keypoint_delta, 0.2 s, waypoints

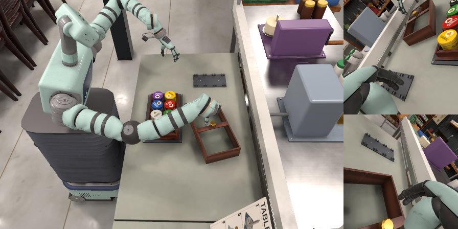R 125 943 768, -1 100 1, 59 0 81, 68, tips 13 -1 105, 20 80 106, 5 79 105. L -61 930 1177, 0 100 0, -85 0 53, 67, tips 12 0 104, 20 -79 106, 6 -80 105. Base. Camera 1873, -4 77 64, 100 5 0

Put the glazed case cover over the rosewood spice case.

R508513494501499497500500498t500500500i500500500m500500500 L500500500496500503503500498t500500500i500499500m500500500 B500500500
